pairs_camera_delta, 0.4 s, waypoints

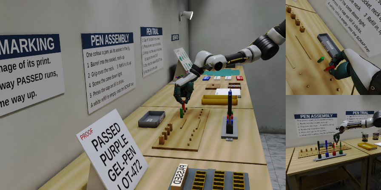R 192 29 1410, 0 98 19, -99 3 -15, 6, tips 15 35 124, 23 56 125, 6 56 125, -10 41 57, -22 41 52. Base. Camera 394, -5 -98 -20

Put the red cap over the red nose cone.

position x=+23 y=-32 z=-32 rotation rx=+0.1 ry=+0.0 rz=+0.2 grip=-6 thumb thumb_x=+0 thumb_y=+8 thumb_z=-3 index index_x=+0 index_y=-2 index_z=-1 middle middle_x=+0 middle_y=-4 middle_z=-2 ring ring_x=+0 ring_y=+2 ring_z=-1 little little_x=+0 little_y=+0 little_z=+0 | base forward=+0 left=+0 turn_left=+0.0
